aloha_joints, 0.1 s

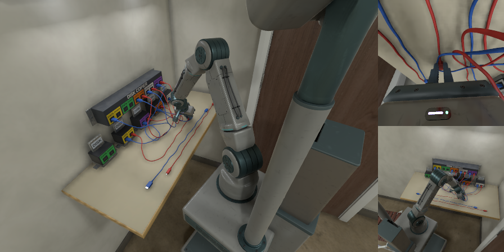R joints 26 31 12 115 -65 35 112, 519 -241 17, 12 -49 -86, 96 26 -2, 11. Torso joints 472. Base. Camera -93 442 676, 52 -58 -62, -76 -64 -4
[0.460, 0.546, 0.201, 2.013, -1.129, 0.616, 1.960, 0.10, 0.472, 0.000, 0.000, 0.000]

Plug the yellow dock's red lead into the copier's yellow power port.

[0.466, 0.541, 0.206, 2.014, -1.125, 0.606, 1.950, 0.00, 0.472, 0.000, 0.000, 0.001]
